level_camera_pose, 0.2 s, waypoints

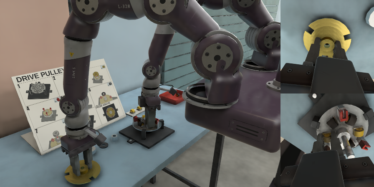R 39 436 800, 0 100 0, -29 0 96, 19. L -182 476 579, 1 100 0, 68 0 73, 34. Base. Camera 1344, 0 36 93, 100 0 0
R510609450500600500471500596019 L454619395501600500568500573034 B500500500

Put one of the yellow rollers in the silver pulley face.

R510610450500600500471500596034 L454619395501600500568500573000
